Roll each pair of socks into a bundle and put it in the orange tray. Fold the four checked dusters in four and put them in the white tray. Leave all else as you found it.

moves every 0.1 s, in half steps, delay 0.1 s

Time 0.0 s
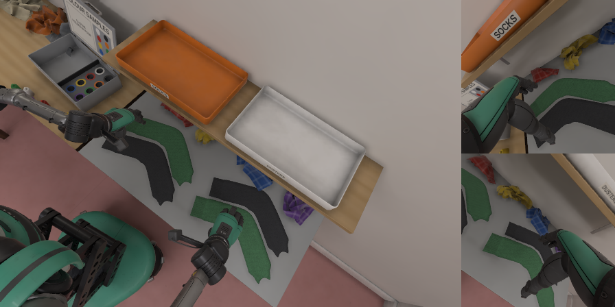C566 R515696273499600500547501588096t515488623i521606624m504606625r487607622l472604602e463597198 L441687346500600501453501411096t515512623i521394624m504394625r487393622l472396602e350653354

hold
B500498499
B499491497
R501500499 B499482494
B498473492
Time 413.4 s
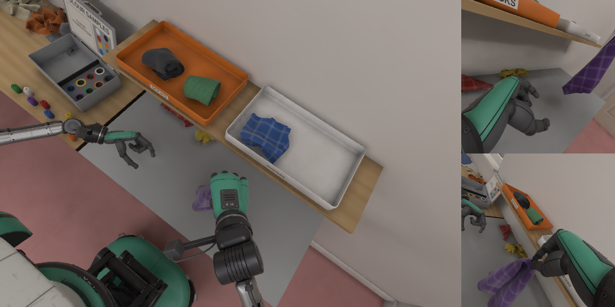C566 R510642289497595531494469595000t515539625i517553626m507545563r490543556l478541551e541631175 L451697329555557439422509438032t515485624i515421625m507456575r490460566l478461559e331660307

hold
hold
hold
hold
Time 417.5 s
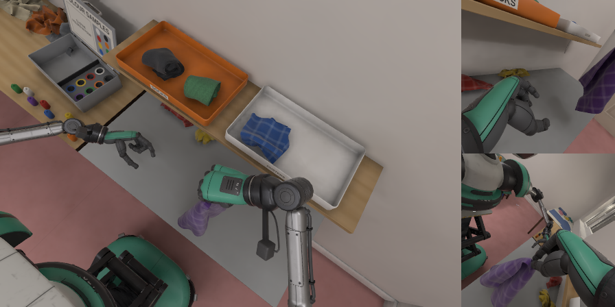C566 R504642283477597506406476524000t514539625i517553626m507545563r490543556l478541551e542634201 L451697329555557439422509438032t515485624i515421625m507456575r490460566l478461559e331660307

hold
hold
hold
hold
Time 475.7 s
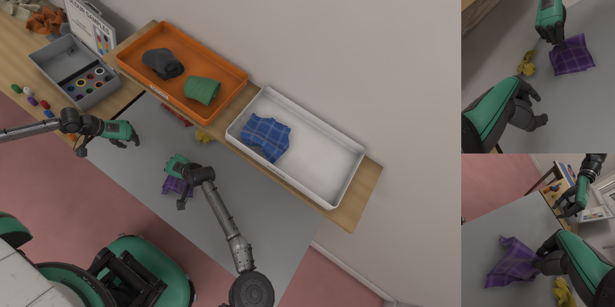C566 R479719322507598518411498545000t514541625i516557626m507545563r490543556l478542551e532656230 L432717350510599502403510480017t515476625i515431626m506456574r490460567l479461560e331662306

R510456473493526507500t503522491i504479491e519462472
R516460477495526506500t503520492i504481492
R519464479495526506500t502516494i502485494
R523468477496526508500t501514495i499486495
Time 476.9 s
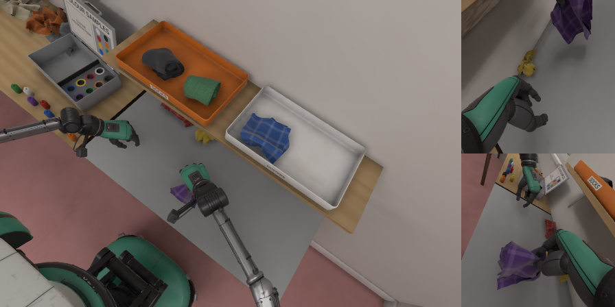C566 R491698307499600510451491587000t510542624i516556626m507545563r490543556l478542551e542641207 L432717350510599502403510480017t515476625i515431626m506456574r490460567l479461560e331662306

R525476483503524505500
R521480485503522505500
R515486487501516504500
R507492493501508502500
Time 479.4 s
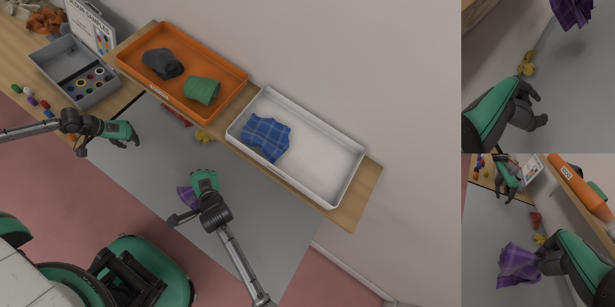C566 R497692303496599513473486595000t510542624i516556626m507545563r490543556l478542551e543639198 L432717350510599502403510480017t515476625i515431626m506456574r490460567l479461560e331662306

R532510504507520500500
R538512505507524500500
R539514504507526500500
R542514505510526500500
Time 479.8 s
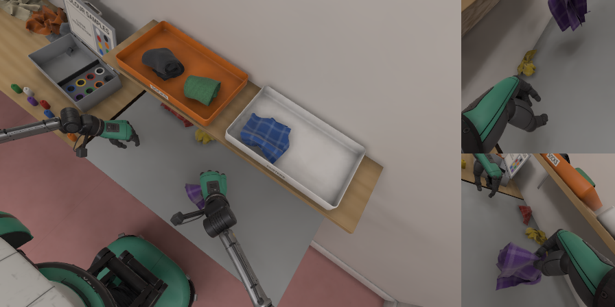C566 R505694304498598518488482598000t510542624i516556626m507545563r490543556l478542551e544640195 L432717350510599502403510480017t515476625i515431626m506456574r490460567l479461560e331662306

R542514505510526500500
R541514506507526500500e501510492
R541514506507528500500e500508497
R542514507509528499500
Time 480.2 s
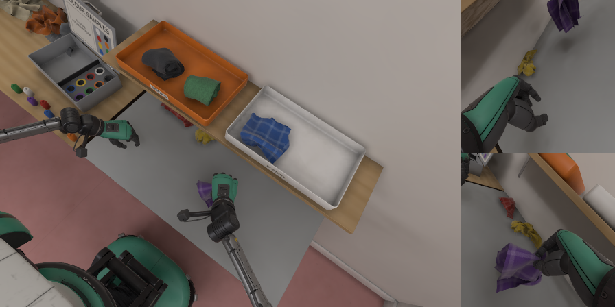C566 R514698306502597524508476597000t510542624i516556626m507545563r490543556l478542551e544643193 L432717350510599503403510480017t515476625i515431626m506456574r490460567l479461560e331662306

R537518508509526499500
R535516512509526499500
R532518511508526497500
R531518513509526496500
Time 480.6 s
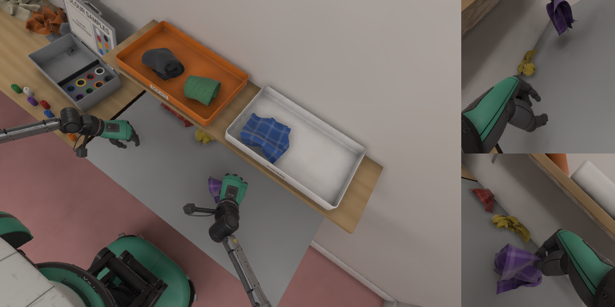C566 R523701308508595529527470592000t510542624i516556626m507545563r490543556l478542551e544647193 L432717350510599503403510480017t515476625i515431626m506456574r490460567l479461560e331662306

R531518513509526496500
R531520513509524496500
R530520511509524496500
R526520506508526497500
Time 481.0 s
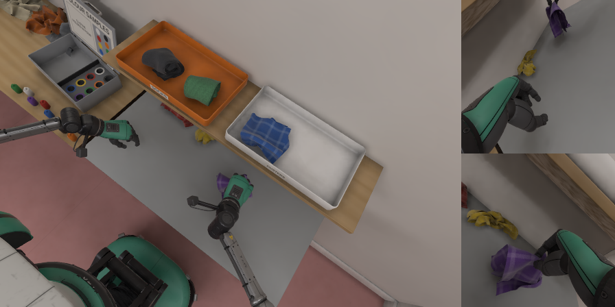C566 R530706311517593532542464583000t510542624i516556626m507545563r490543556l478542551e544652196 L432717350510599502403510480017t515476625i515431626m506456574r490460567l479461560e331662306

R512520496507520495500
R500520486508514494500e498512504
R487522475508510494500
R476522466507506495500
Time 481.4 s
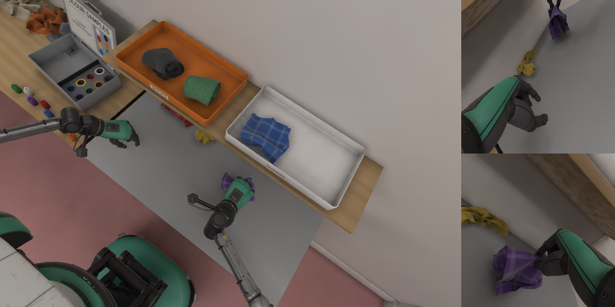C566 R532710309524590535552457574000t510542624i516556626m507545563r490543556l478542551e544655198 L432717350510599502403510480017t515476625i515431626m506456574r490460567l479461560e331662306

R474524462507504495500
R474522462507502495500
R474522462507500495500
R474524462505498497500
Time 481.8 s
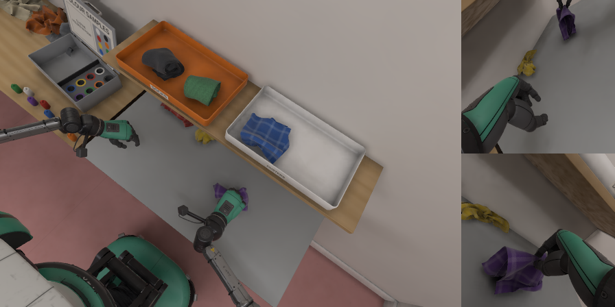C566 R527714302528588538553452571000t510542624i516556626m507545563r490543556l478542551e543660195 L432717350510599502403510480017t515476625i515431626m506456574r490460567l479461560e331662306

R475526464505500497500e499512488
R475526464507500495500e497514492
R474528467505500494500e497518492
R474530467507500495500e495522493
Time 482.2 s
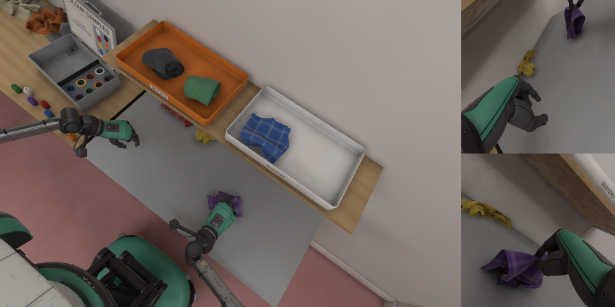C566 R522719295531585543551447568000t510542624i516556626m507545563r490543556l478542551e543663192 L432717350510599502403510480017t515476625i515431626m506456574r490460567l479461560e331662306

R476530466508500494500
R476532466508500494500
R477532467507500495500
R477532467507500495500
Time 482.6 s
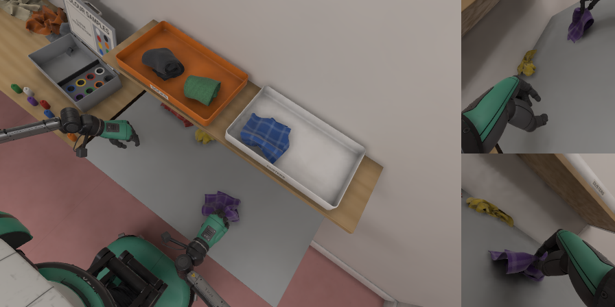C566 R516727287535581548548441565000t510542624i516556626m507545563r490543556l478542551e542668190 L432717350510599502403510480017t515476625i515431626m506456574r490460567l479461560e331662306

R477534467508500494500
R478532469508500494500e493524505
R480526472507500495500e493518505
R485518479507500495500
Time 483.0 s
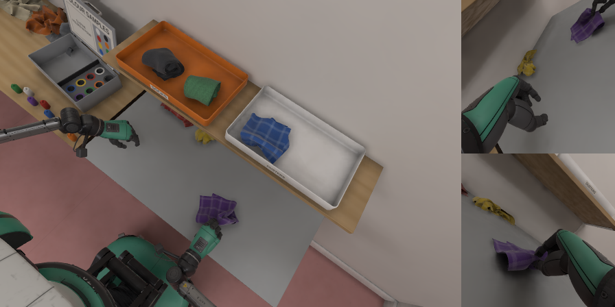C566 R511734280538576552546436561000t510542624i516556626m507545563r490543556l478542551e540674190 L432717350510599502403510480017t515476625i515431626m506456574r490460567l479461560e331662306

R491510487
hold
hold
hold
hold
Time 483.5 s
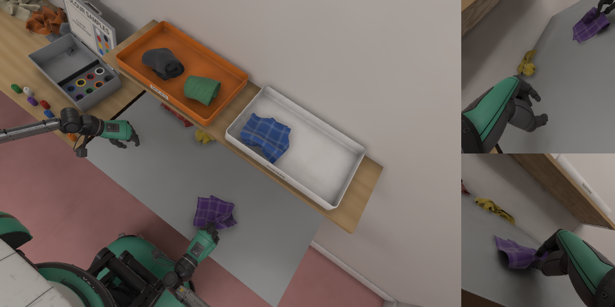C566 R509735278539575554545433560000t510542624i516556626m507545563r490543556l478542551e539676190 L432717350510599502403510480017t515476625i515431626m506456574r490460567l479461560e331662306

hold
Rt506506498i501493497m500500502r500499502l500499501
Rt505492500i500505499m500498506r500499503l501498505
Rt505482501i499513500m500497508r500498508
Rt504481500i499515500m500499508r500499505l501498506
Rt501487500i499510500l500499504
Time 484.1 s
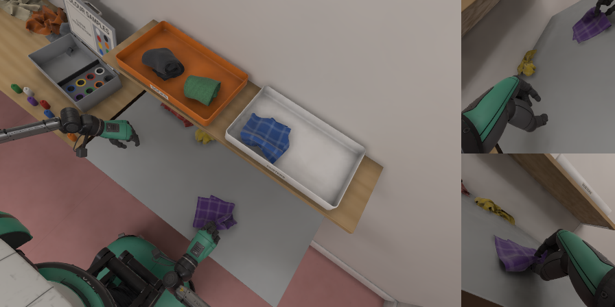C566 R509735278539575554545434560007t515531625i516564625m507543570r490541561l479540556e539676190 L432717350510599502403510480017t515476625i515431626m506456574r490460567l479461560e331662306

Rt500495500m499501503r500500502
Rt500499500r500500502l500500502
Rm500500501r500500502
Rm500500501r500500502
R500498500498500501500
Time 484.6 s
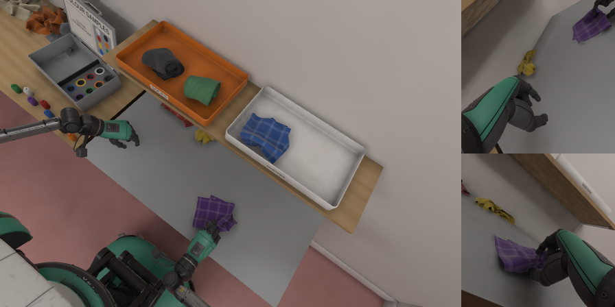C566 R509735278539575554545434560019t515523624i515571625m506544574r490541565l478539560e539676190 L432717350510599502403510480017t515476625i515431626m506456574r490460567l479461560e331662306

R499492498491498504500r500499501
R499482496482498510500
R499476496478496513500
R500474497479494515500
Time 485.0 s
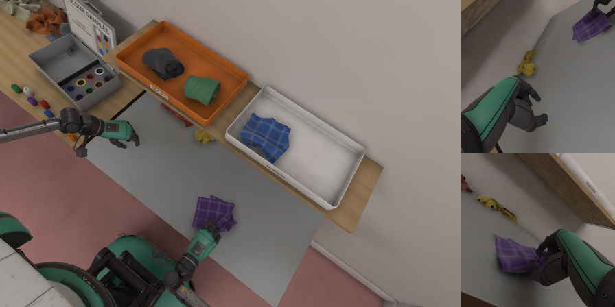C566 R509734277536580549546439565019t515523624i515571625m506543574r490540566l479539560e540674188 L432717350510599502403510480017t515476625i515431626m506456574r490460567l479461560e331662306

R503472498480494514500
R509470499479492512500
R513470501479490512500
R515470504479488512500
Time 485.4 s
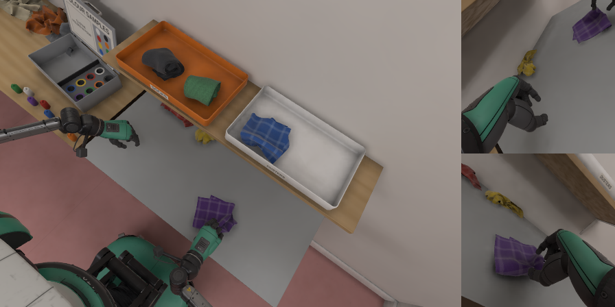C566 R510728276525590537548455575019t515523624i515571625m506543574r490540566l479539560e542666182 L432717350510599502403510480017t515476625i515431626m506456574r490460567l479461560e331662306

R516472506481486511500
R519472506481486511500
R523472506481486508500
R525474504483484507500
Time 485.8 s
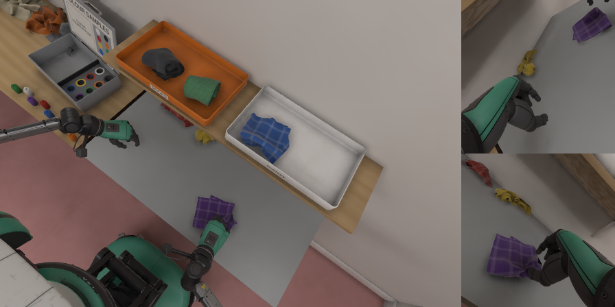C566 R512723277515595527544469584019t515523624i515571625m506543574r490540566l479539560e543658176 L432717350510599502403510480017t515476625i515431626m506456574r490460567l479461560e331662306

R526476506483482507500e500468483
R529476507485480506500
R532476507485480506500
R531478505486482505500
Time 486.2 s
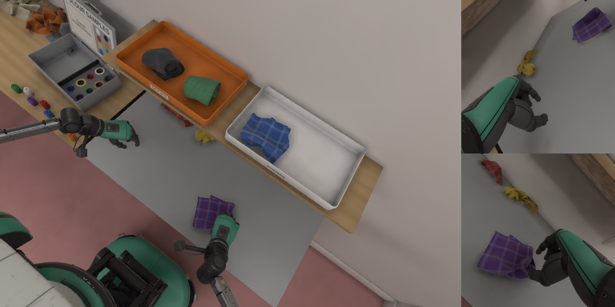C566 R517718278507599516534483592019t515523624i515571625m506543574r490540566l479539560e542652172 L432717350510599502403510480017t515476625i515431626m506456574r490460567l479461560e331662306

R518486505492488503500
hold
hold
hold
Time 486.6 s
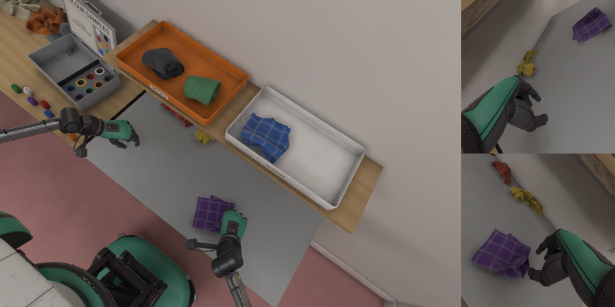C566 R522714279503600509524491597019t515523624i515571625m506543574r490540566l479539560e542649172 L432717350510599503403510480017t515476625i515431626m506456574r490460567l479461560e331662306

B500497500
B500488500
B500475500
B500463501
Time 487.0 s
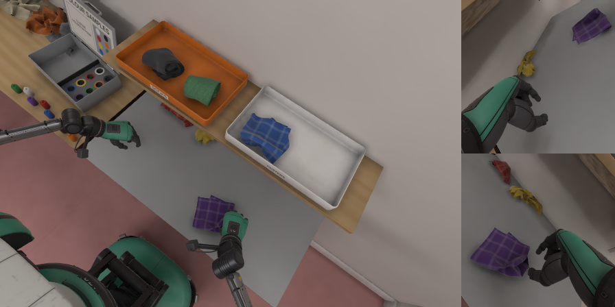C566 R524714277503600508524491597019t515523624i515571625m506543574r490540566l479539560e544649170 L434718349511599502403511479017t515476625i515431626m506456574r490460567l479461560e332662305

B500454501
B500448500
B500446500
B500448501
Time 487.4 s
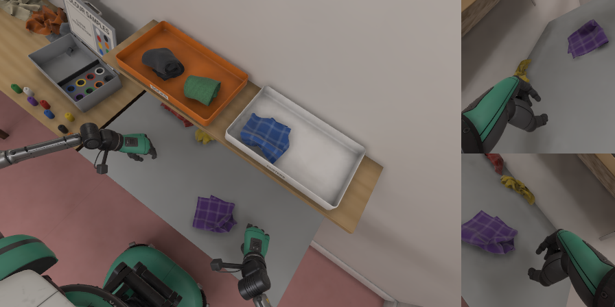C566 R542714264503600509524491597019t515523624i515571625m506543574r490540566l479539560e559649159 L452717336510599502403510479017t515476625i515431626m506456574r490460567l479461560e347662293

B500453501
B500460500
B500471500
B500484500
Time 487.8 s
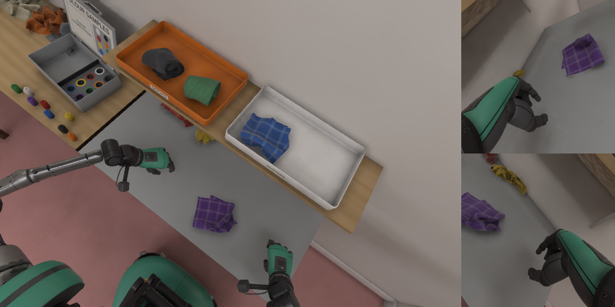C566 R558715253502600509524491597019t515523624i515571625m506543574r490540566l479539560e576649147 L467717324510599503403510479017t515476625i515431626m506456574r490460567l479461560e364662281

hold
hold
hold
hold
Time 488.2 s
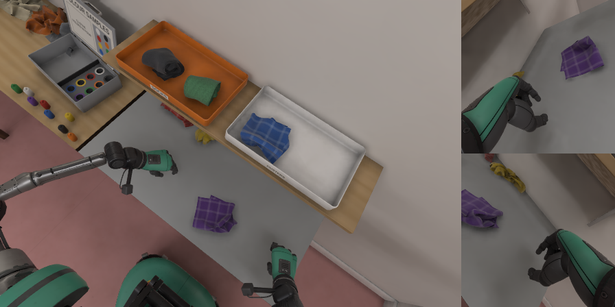C566 R559714252503600509524491597019t515523624i515571625m506543574r490540566l479539560e579649145 L468717324510599502403511479017t515476625i515431626m506456574r490460567l479461560e367662279

hold
hold
hold
hold
